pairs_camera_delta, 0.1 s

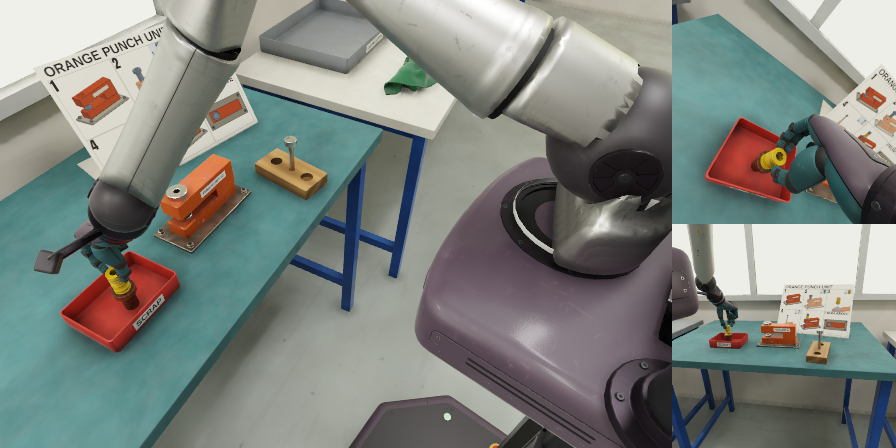R -366 76 718, -2 69 72, -82 -42 38, 28, tips 15 26 124, 23 68 125, 6 69 125, -10 40 66, -21 39 59. Camera 683, 2 -69 -72

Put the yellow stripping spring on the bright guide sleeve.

position x=+1 y=+5 z=+5 rotation rx=+0.0 ry=+0.0 rz=+0.1 grip=-5 thumb thumb_x=+0 thumb_y=+2 thumb_z=+0 index index_x=+0 index_y=-4 index_z=+0 middle middle_x=+0 middle_y=-4 middle_z=+0 ring ring_x=+0 ring_y=+0 ring_z=+1 little little_x=+0 little_y=+0 little_z=+0
